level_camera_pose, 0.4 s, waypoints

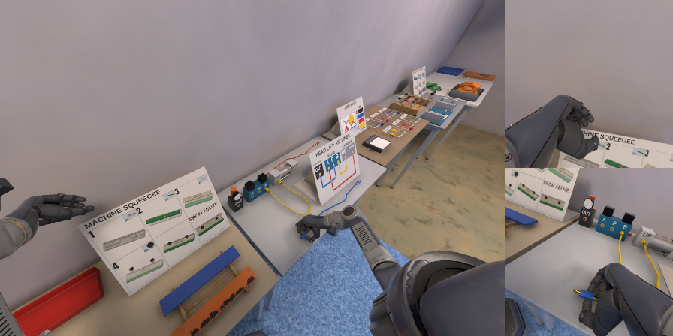R 223 755 390, -28 93 -25, -67 0 74, 4, tips 18 32 106, 18 58 108, 7 44 74, -10 40 66, -21 39 60. L -434 380 281, 35 68 64, 88 0 -48, 26, tips 15 -26 125, 21 -67 125, 4 -67 125, -12 -68 122, -28 -70 109. Base. Camera 751, 0 67 75, 100 0 0
R556689348472593475433500574004t500500500i500500500m500500500r500500500l500500500 L392595320535568564588500452026t500500500i500500500m500500500r500500500l500500500 B500500500

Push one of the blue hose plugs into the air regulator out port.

R556689347472593475433500574000t503525485i505478484m500500495r500500495l501501495
